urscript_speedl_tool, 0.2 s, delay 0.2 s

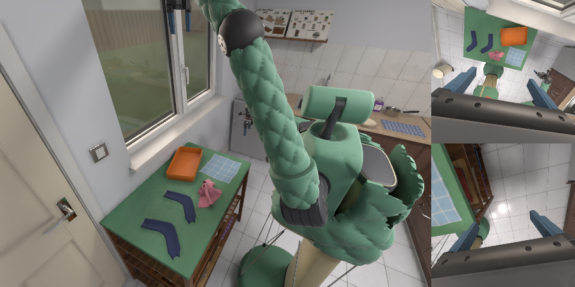R 284 844 1370, 0 100 0, 43 0 90, 110. L -150 87 975, 0 100 0, 43 0 90, 110. Base. Camera 1824, 1 58 81, 100 -2 0

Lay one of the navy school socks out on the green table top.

speedl(in_tool([0.001, -0.002, -0.001, 0.00, 0.00, 0.00]), a=5) # right
rq_move(0) # right
speedl(in_tool([0.022, 0.017, 0.040, -0.18, -0.05, -0.17]), a=5) # left
rq_move(0) # left
set_base([0.000, 0.002, 0.00])
